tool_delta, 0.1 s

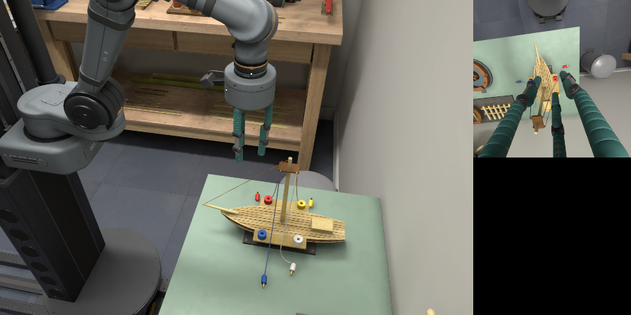R 25 567 652, -1 100 0, -41 0 91, 48. Base. Camera 801, 0 67 74, 100 0 0

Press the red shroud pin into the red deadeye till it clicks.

R474526537500499490493 B500500500
